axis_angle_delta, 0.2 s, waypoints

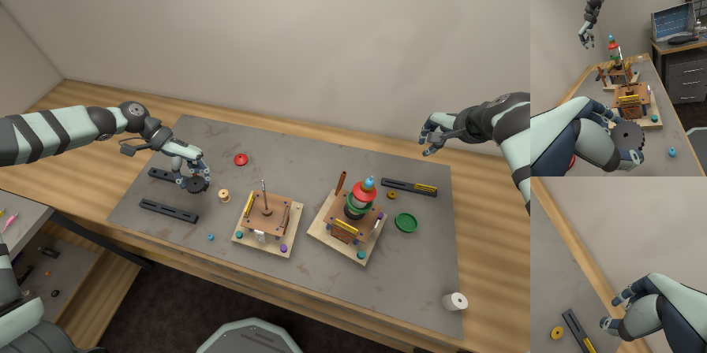R 676 -281 219, -3 5 -100, 97 24 -2, 11, tips 13 23 104, 13 56 105, 6 36 62, -8 34 56. L 461 217 168, -48 -26 -84, -48 88 0, 30, tips 13 -9 104, 12 -66 105, 6 -37 55, -8 -35 49. Base. Camera 219 -87 675, 50 23 -83, 32 -94 -7

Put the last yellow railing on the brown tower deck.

right position: 0.9 -2.9 -2.4; rotation: -0.46 -0.21 -0.86 7.5; gripper: 1.2; thumb: 0.0 0.0 0.0; index: 0.0 0.0 0.0; middle: 0.0 0.0 0.0; ring: 0.0 0.0 -0.1
left position: 0.0 0.0 0.0; gripper: 1.5; thumb: 0.0 -0.8 -0.1; index: 0.1 0.7 -0.1; middle: 0.0 0.0 0.0; ring: 0.0 0.0 0.0
